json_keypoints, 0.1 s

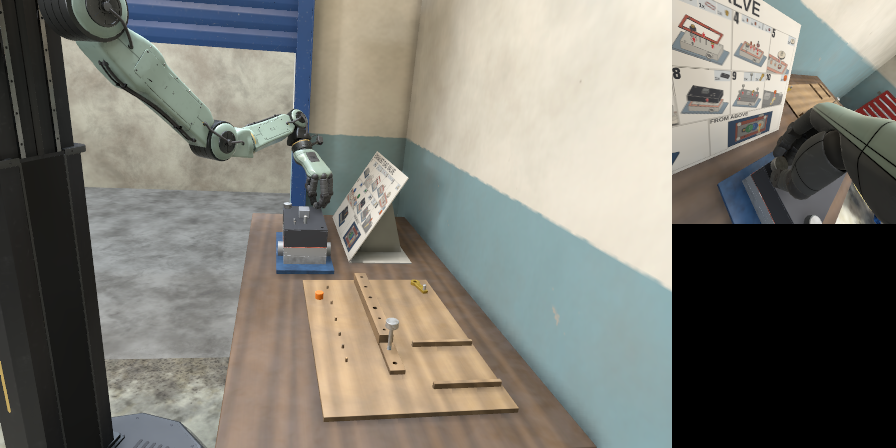R 394 554 941, 0 0 -100, 78 -63 0, 16, tips 19 37 148, 31 72 150, 8 72 149, -13 52 68. Base. Camera 748 -782 1343, -20 92 -32, 97 23 7
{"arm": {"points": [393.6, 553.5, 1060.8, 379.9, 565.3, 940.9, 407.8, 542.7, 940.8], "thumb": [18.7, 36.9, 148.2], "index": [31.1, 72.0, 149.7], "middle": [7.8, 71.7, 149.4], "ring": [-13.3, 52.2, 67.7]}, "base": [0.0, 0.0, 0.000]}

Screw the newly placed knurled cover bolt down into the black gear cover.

{"arm": {"points": [393.7, 553.8, 1060.5, 378.8, 565.2, 940.5, 408.9, 543.4, 940.5], "thumb": [18.6, 36.1, 148.1], "index": [30.8, 72.5, 149.7], "middle": [7.7, 72.6, 149.4], "ring": [-13.3, 52.3, 67.8]}, "base": [0.0, -0.1, 0.000]}
